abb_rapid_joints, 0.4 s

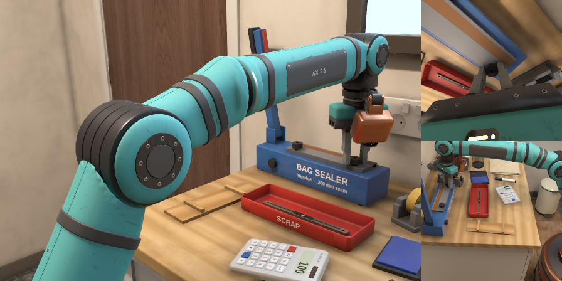R joints -18 26 61 0 93 130, 874 265 97, 0 0 -100, 93 -37 0, 26. Base. Camera 246 -423 417, 37 88 -29, 92 -39 -4
MoveAbsJ [-18.0,26.5,60.5,0.1,92.7,130.0], vmax, fine, tool0;
g_MoveTo 25.9;
Set_base [0.0,0.0,0.0];

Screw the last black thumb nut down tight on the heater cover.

MoveAbsJ [-18.0,26.4,60.6,0.0,92.5,67.4], vmax, fine, tool0;
g_MoveTo 35.3;
Set_base [-0.2,-0.1,0.0];
